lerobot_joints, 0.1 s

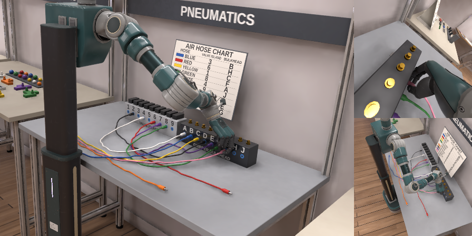R joints -19 58 -5 101 21 -87 118, 329 -501 53, 5 5 -100, -16 -99 -5, 8, tips 15 34 125, 24 58 125, 6 58 125, -10 43 56, -22 42 51. Torso joints 894. Base. Camera -1106 -1118 714, 81 48 -32, 53 -85 6
{"j1.pos": -18.6, "j2.pos": 57.6, "j3.pos": -4.7, "j4.pos": 101.4, "j5.pos": 20.9, "j6.pos": -86.6, "j7.pos": 118.1, "grip.pos": 9, "thumb_x.pos": 14.6, "thumb_y.pos": 34.3, "thumb_z.pos": 124.6, "index_x.pos": 24.0, "index_y.pos": 57.9, "index_z.pos": 125.4, "middle_x.pos": 5.8, "middle_y.pos": 57.6, "middle_z.pos": 125.0, "ring_x.pos": -10.3, "ring_y.pos": 43.0, "ring_z.pos": 55.7, "little_x.pos": -21.9, "little_y.pos": 41.8, "little_z.pos": 51.0, "t1.pos": 893.8, "forward.pos": 0.0, "left.pos": 0.0, "turn_left.pos": 0.0}

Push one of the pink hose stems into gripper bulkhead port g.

{"j1.pos": -18.6, "j2.pos": 57.6, "j3.pos": -4.6, "j4.pos": 101.4, "j5.pos": 20.9, "j6.pos": -86.6, "j7.pos": 118.1, "grip.pos": 0, "thumb_x.pos": 16.9, "thumb_y.pos": 52.0, "thumb_z.pos": 118.7, "index_x.pos": 22.0, "index_y.pos": 47.9, "index_z.pos": 121.3, "middle_x.pos": 5.4, "middle_y.pos": 50.3, "middle_z.pos": 121.6, "ring_x.pos": -10.5, "ring_y.pos": 43.4, "ring_z.pos": 55.5, "little_x.pos": -21.5, "little_y.pos": 41.8, "little_z.pos": 50.9, "t1.pos": 893.8, "forward.pos": 0.0, "left.pos": 0.1, "turn_left.pos": 0.0}
